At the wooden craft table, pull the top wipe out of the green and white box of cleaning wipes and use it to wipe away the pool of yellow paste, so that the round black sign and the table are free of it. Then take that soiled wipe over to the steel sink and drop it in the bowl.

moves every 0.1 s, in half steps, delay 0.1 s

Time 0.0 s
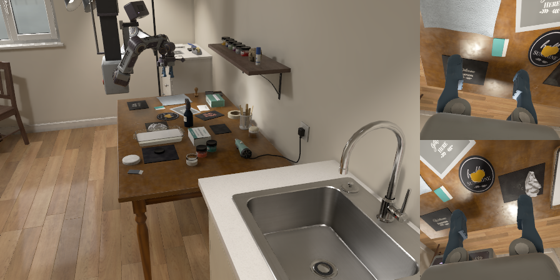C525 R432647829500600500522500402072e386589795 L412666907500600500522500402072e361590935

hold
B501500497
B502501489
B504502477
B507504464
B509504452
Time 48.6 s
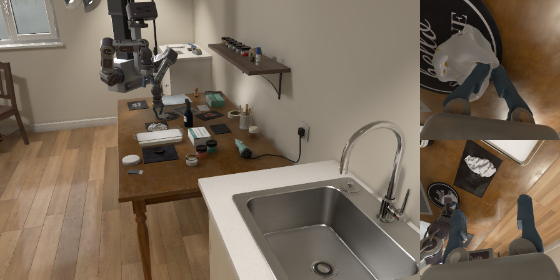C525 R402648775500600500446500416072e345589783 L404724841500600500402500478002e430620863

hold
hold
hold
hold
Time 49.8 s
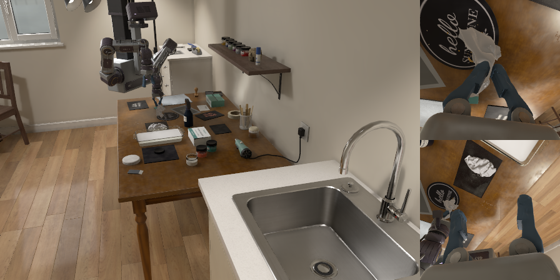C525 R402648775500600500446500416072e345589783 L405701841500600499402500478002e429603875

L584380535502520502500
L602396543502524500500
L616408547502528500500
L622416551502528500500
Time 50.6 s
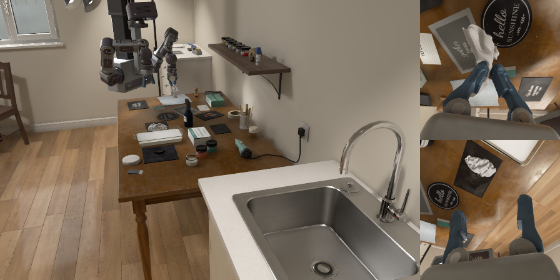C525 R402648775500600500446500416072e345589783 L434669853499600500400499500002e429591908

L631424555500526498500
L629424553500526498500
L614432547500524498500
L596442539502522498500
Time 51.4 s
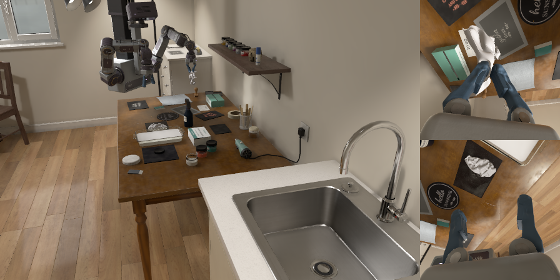C525 R402647775500600500446500416072e345589783 L465651866499600500403499523002e423587909

hold
hold
hold
hold
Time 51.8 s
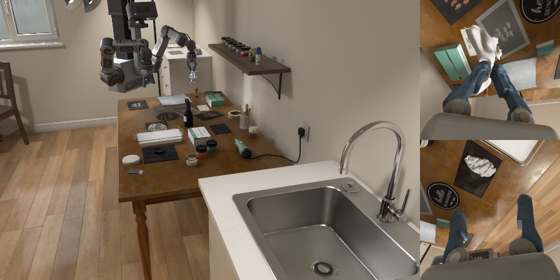C525 R402648775500600500446500416072e345589783 L466650866500600501403500523002e423587909

hold
hold
hold
hold
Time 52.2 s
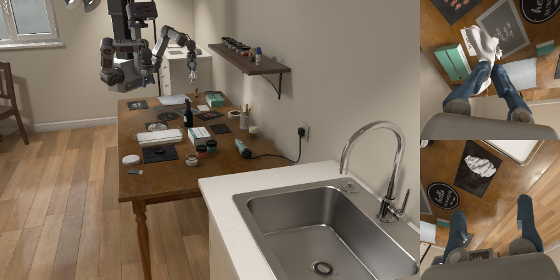C525 R402648775500600500446500416072e345589783 L466650866500600501403500523002e423587909

hold
hold
hold
hold
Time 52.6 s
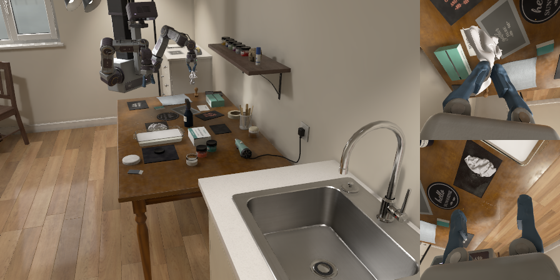C525 R402648775500600500446500416072e345589783 L466650866500600501403500523002e423587909

hold
hold
hold
hold
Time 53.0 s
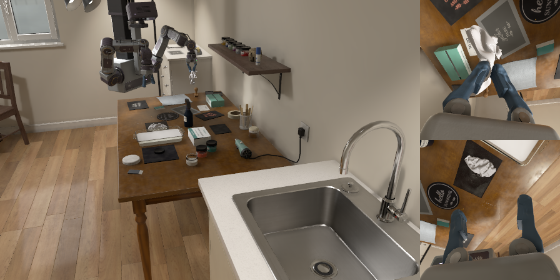C525 R402648775500600500446500416072e345589783 L466650866500600501403500523002e423587909

hold
hold
hold
hold
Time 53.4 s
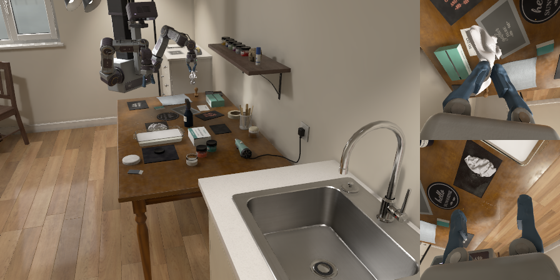C525 R402648775500600500446500416072e345589783 L466650866500600501403500523002e423587909

hold
hold
hold
hold
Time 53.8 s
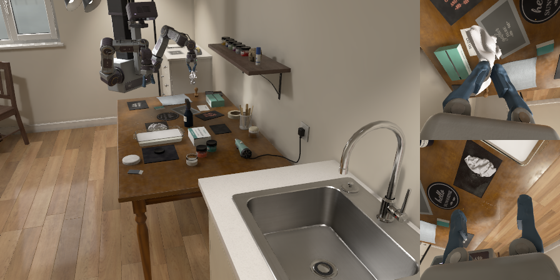C525 R402648775500600500446500416072e345589783 L466650866500600501403500523002e423587909

hold
hold
hold
hold
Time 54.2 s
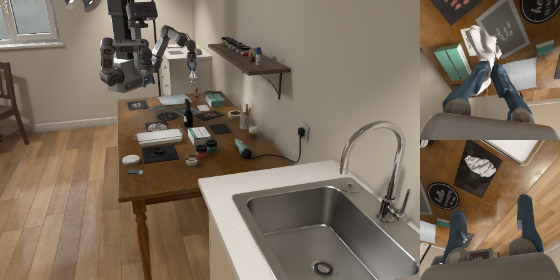C525 R402648775500600500446500416072e345589783 L466650866500600501403500523002e423587909

hold
hold
hold
hold
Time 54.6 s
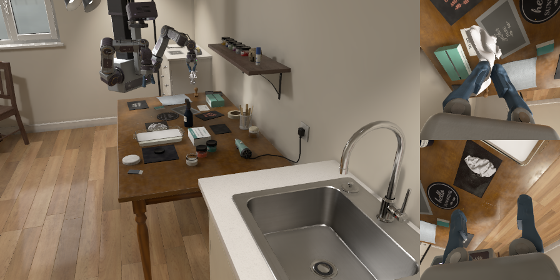C525 R402648775500600500446500416072e345589783 L466650866500600501403500523002e423587909

hold
hold
hold
hold
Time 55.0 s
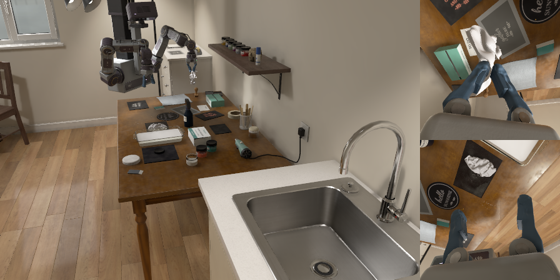C525 R402648775500600500446500416072e345589783 L466650866500600501403500523002e423587909

hold
hold
hold
hold
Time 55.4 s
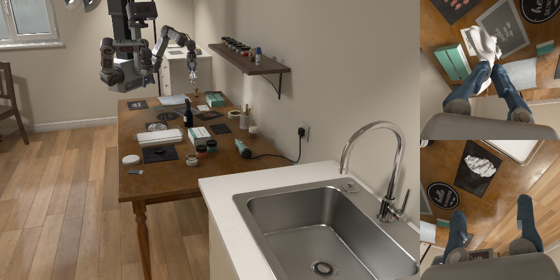C525 R402648775500600500446500416072e345589783 L466650866500600501403500523002e423587909

hold
hold
hold
hold
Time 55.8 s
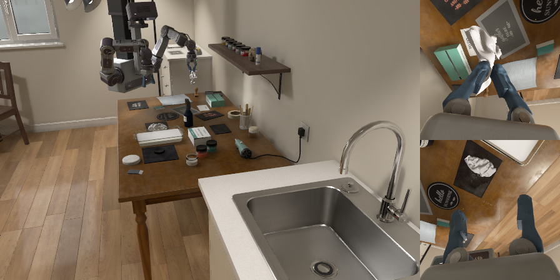C525 R402648775500600500446500416072e345589783 L466650866500600501403500523002e423587909

hold
hold
hold
hold
